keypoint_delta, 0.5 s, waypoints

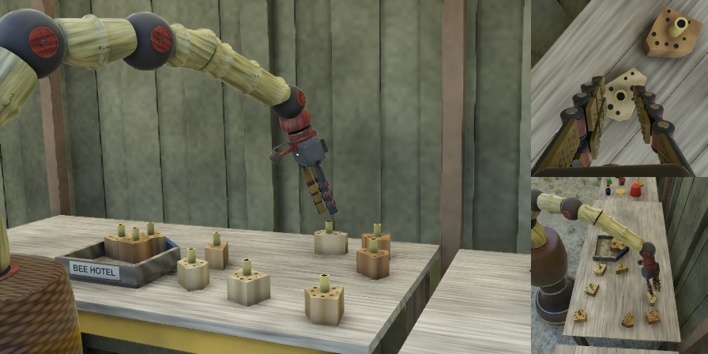R 146 294 1491, 33 94 11, 31 0 -95, 32. Camera 416, 0 15 99, 100 3 0

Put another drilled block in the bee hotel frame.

R499541498500499501500499501
